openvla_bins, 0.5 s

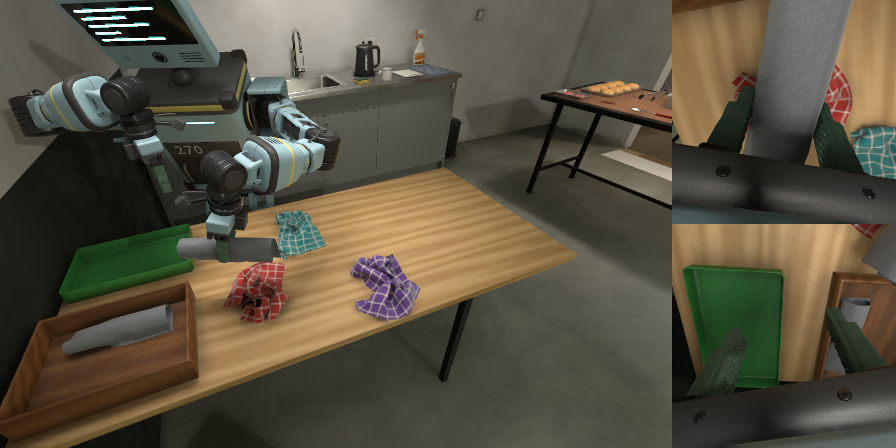R -438 -106 809, 5 81 58, 61 44 -66, 70. L -260 60 765, -17 79 59, 3 -60 80, 49. Base. Camera 681, -4 -81 -59

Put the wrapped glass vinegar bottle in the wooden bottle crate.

128 128 128 128 128 128 163 128 128 128 128 128 128 91 127 135 116
